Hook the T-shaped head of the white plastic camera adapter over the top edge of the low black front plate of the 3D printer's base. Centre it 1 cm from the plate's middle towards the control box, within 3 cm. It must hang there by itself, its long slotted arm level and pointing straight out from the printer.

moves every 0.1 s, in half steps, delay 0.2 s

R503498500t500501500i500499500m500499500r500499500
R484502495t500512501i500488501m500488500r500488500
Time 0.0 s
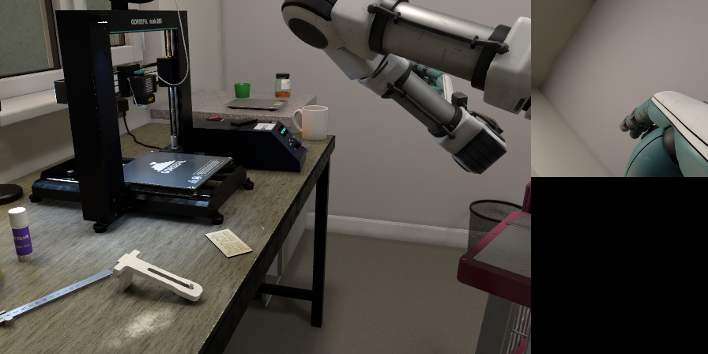C520 R570535500425484564564460566096t515488623i521606624m504606625r487607622e520498431

R454508486t500511501i500487501
R425512478t500515501i500486501m500488500r500489500
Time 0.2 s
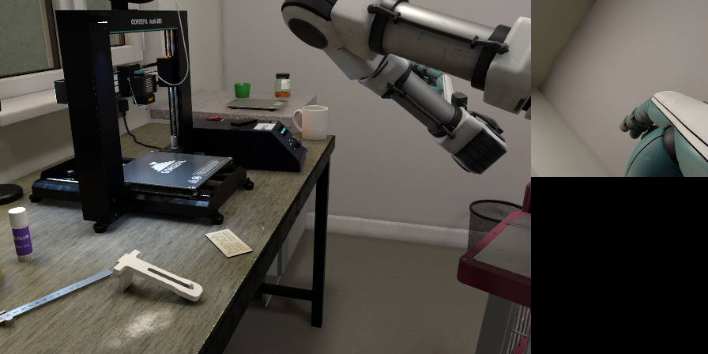C520 R570535500425484564564460566096t515489623i521604625m504606625r487606622e520498431

R408516474t500513500i500488500m500488500r500489500
R402518472497500497500t500513500i500488500m500488500r500488500
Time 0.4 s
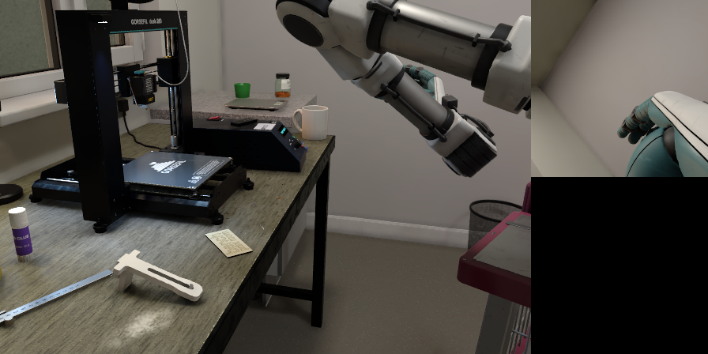C520 R563536499425484564564460566081t515498624i521594625m504596625r487596622e518498427

R399518473491498492500t500512500i500490500m500488500r500488500e466474406
R400516468486498486500t500505500i500496500m500495500r500490500
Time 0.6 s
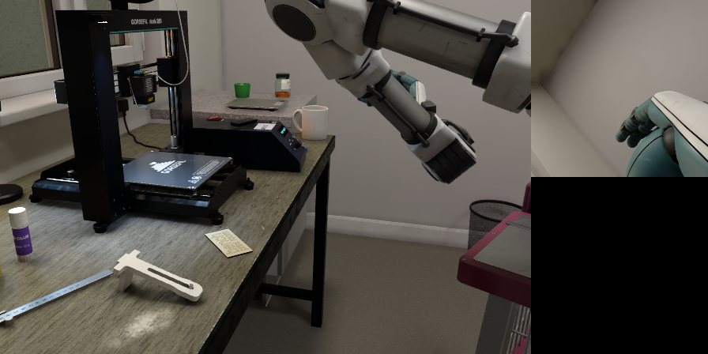C520 R553538496425485564564460566066t515506624i521586626m504589625r488590622e514495419

R399516463483496483500t500503500i500496500m500495500r500495500
R404516456479496481500t500498500i500499500m500499500r500497500
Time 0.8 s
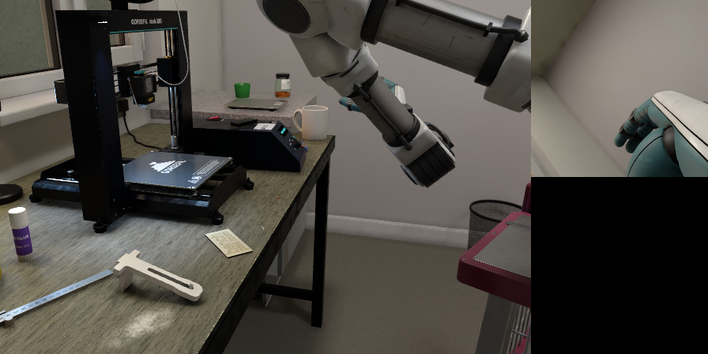C520 R542541493424490564562460568053t515513624i521580626m504582625r488582622e511493409

R411516451481496479500t500510499i500493499m500496499
R411516441478496477500t500501500i500499500m500499500
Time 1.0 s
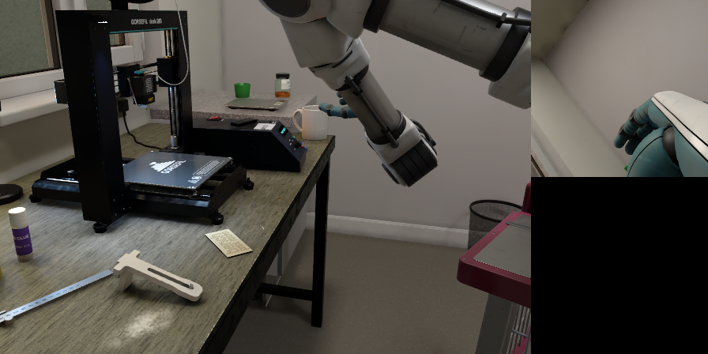C520 R531543489423499563559461571050t515514624i521579626m504580625r488579622e509488399

R418516436476496476500t501515498i500491499m500495499
R423516430474496474500t500497500i500502500m500499500
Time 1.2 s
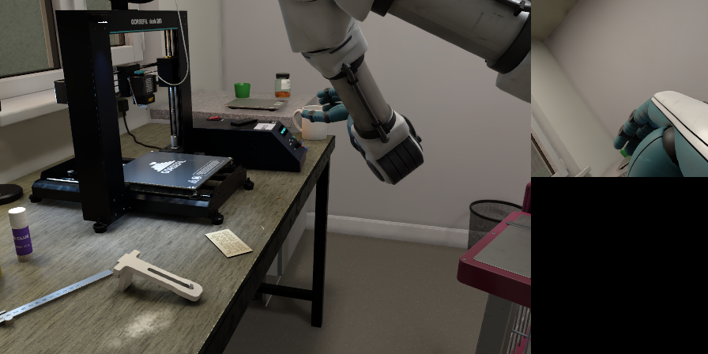C520 R522545483422509562555462574045t515517624i521576625m504579625r488578622e509482389

R428516424474496474500t500497500e542434406
R436514420474494474500e549436411
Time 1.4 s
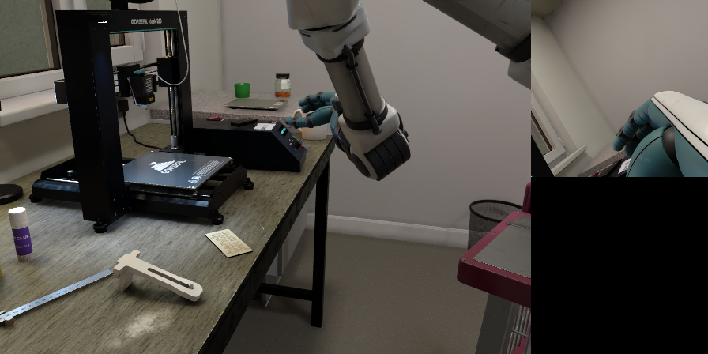C520 R513548476423522560550464578038t515522624i521573625m504577625r488578622e512475378

R441514417474494474500
R444514416473496473500
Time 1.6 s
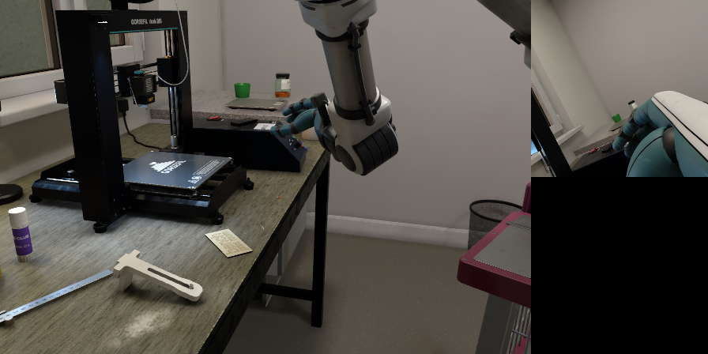C520 R505550467425534556546467582043t515518624i521576625m504577625r488578622e516468368

R445514415473496473500
R445514415473496476500
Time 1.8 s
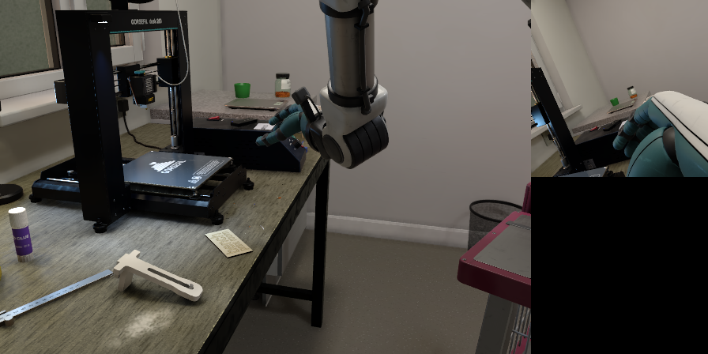C520 R499553458427546551541470586045t515517624i521577625m504577625r488578622e522461360

R445516415474496474500
R445516415474496474500
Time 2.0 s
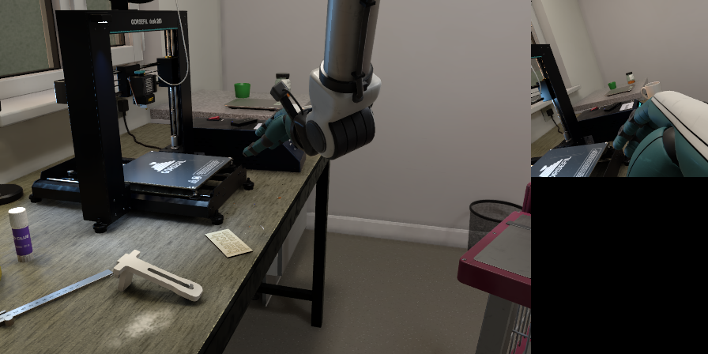C520 R493555449432558545538475589045t515516624i521577625m504577625r488578622e528456352

R444518414474496474500
R449516420478496477500
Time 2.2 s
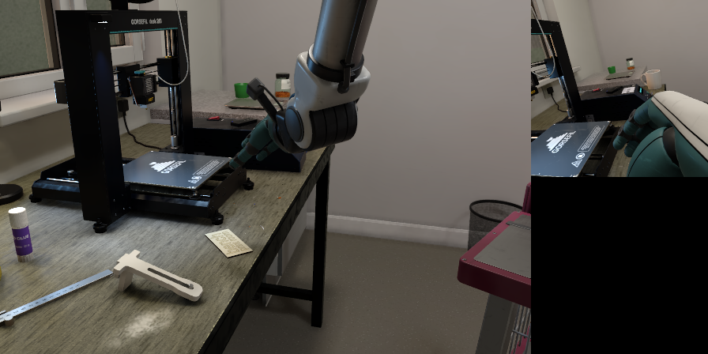C520 R487558440437568538534480592046t515516624i521577625m504577625r488578622e533453345

R451514427481494482500e509526435
R458514441484496487500e512482514
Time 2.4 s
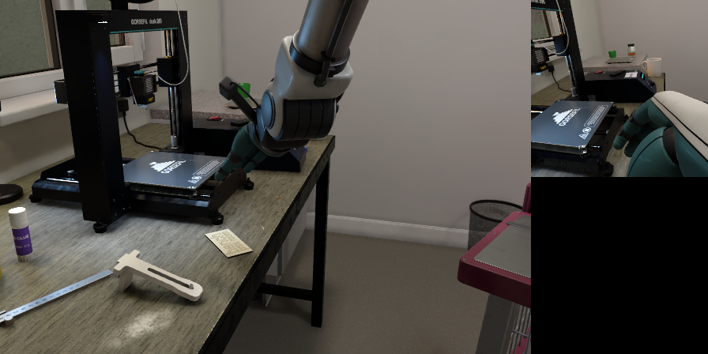C520 R482560431443576531532486594046t515516624i521577625m504577625r488578622e536454336

R457520442484498485500e507458567
R450530431484498482500
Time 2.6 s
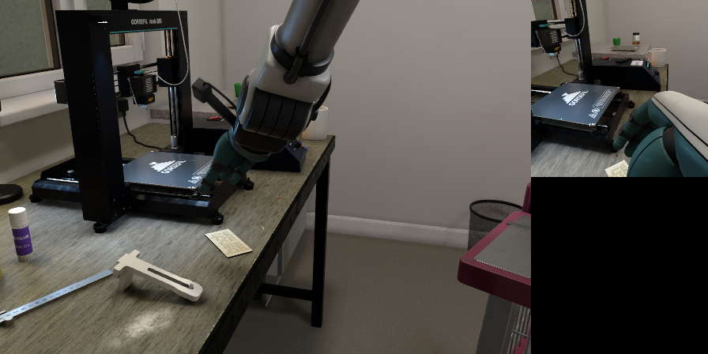C520 R477562423447581525529490595046t515516624i521577625m504577625r488578622e537458328

R442542428483496483500
R441556440486498486500
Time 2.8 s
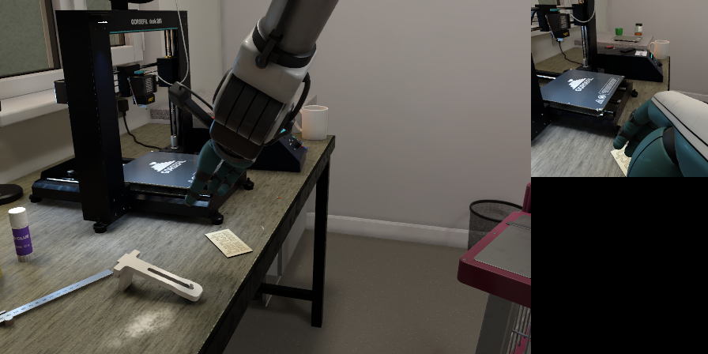C520 R472565417452585520528493596046t515516624i521577625m504577625r488578622e538454334

R449562461489498491500
R463560486
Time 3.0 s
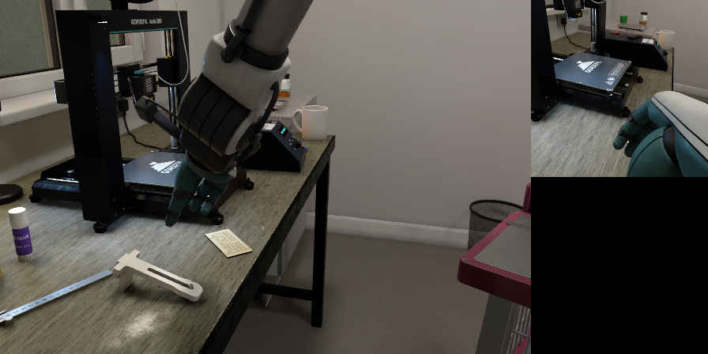C520 R466570409456589515527497596046t515516624i521577625m504577625r488578622e536452341

R478542498
R492518501
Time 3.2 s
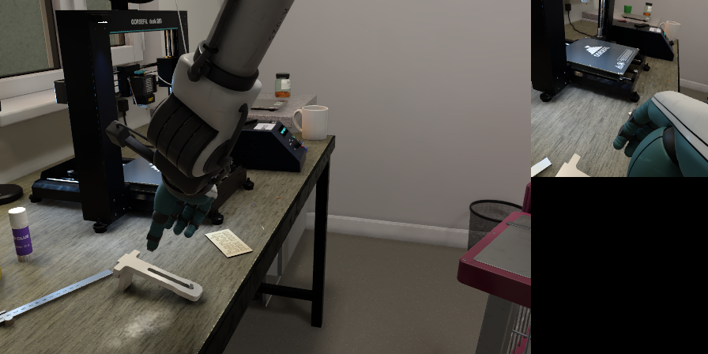C520 R460577405459590512527499596046t515516624i521577625m504577625r488578622e531456344

hold
R504496501500500500500
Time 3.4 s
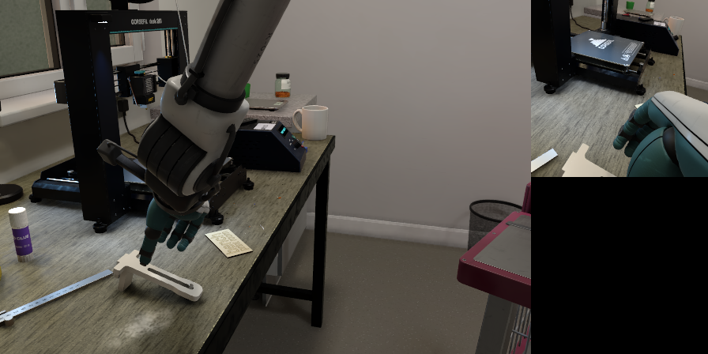C520 R458582405459590512527499596046t515516624i521577625m504577625r488578622e527460343

hold
R495510503
R484530507
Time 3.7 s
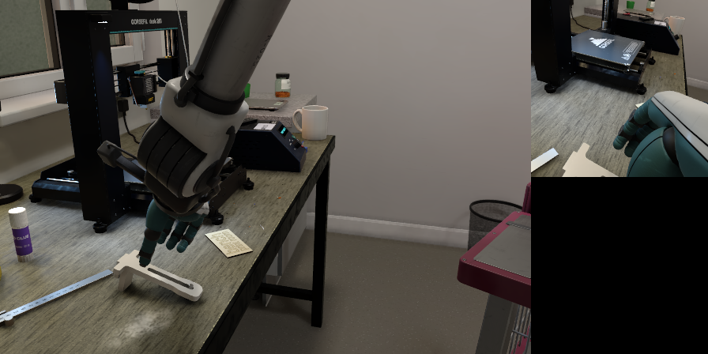C520 R458582406459590512527499596046t515516624i521577625m504577625r488578622e526461343

R480540509
R482536509
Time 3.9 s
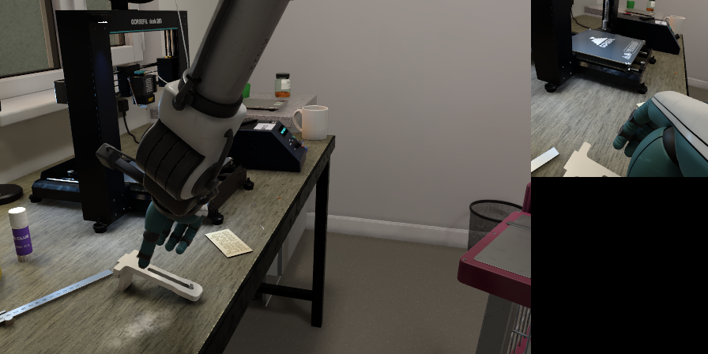C520 R457583406459590512527499596046t515516624i521577625m504577625r488578622e525462343

R489522507
hold
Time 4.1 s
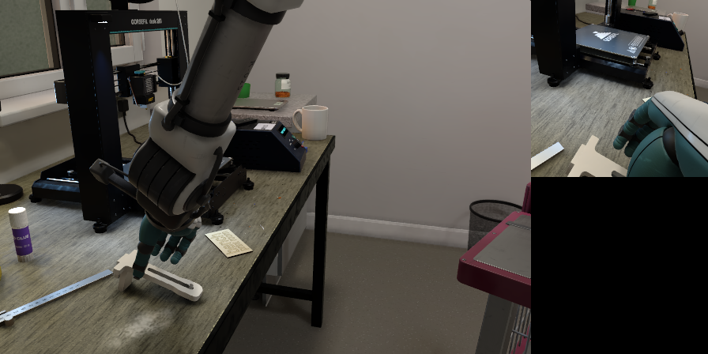C520 R455588407459591512527499596046t515516624i521577625m504577625r488578622e522466344

R502498501
hold
